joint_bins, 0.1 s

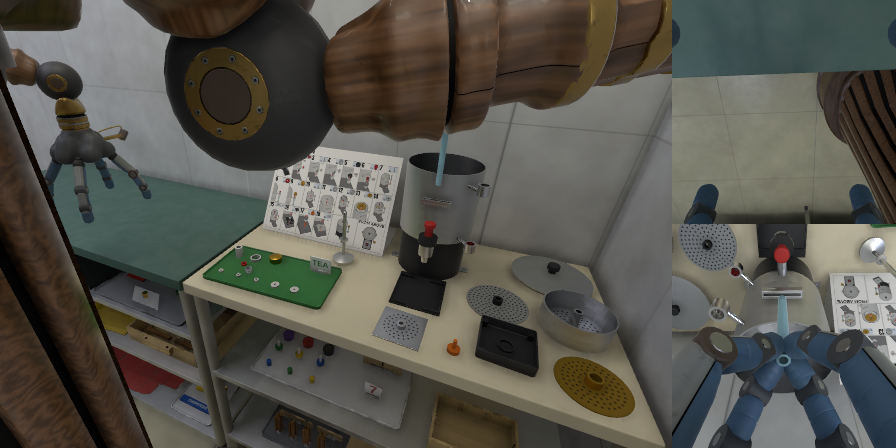R joints 74 100 -69 125 101 -94 9, 562 -344 428, 20 1 -98, 70 70 15, 5, tips 0 -13 178, 12 0 179, 0 12 179, -12 0 178. L joints 102 108 -107 142 -93 65 -10, 354 474 188, 1 0 -100, 68 -74 0, 195, tips 0 110 179, 110 0 179, 0 -110 179, -110 0 179. Torso joints 363. Base. Camera -147 -403 548, 82 34 -46, 39 -92 2

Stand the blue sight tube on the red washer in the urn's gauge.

134 128 131 122 128 126 117 0 128 128 128 128 128 128 128 128 128 128 128 128 128 128 128 128 128 128 128 255 128 128 128 128 128 128 128 128 128 128 128 128 128 128 128 128
